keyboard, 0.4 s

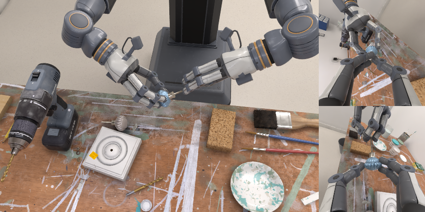R -27 533 364, 76 46 -46, -22 -48 -85, 30, tips 0 -24 145, 12 24 146, -12 22 146. L 41 500 367, -87 49 -7, 42 80 43, 0, tips 0 9 145, 12 -2 144, -12 -8 147. Camera 660, -5 85 53, 100 6 0

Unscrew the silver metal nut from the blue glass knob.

R> x15 L> a1 r2 s4 i42 q24 j3
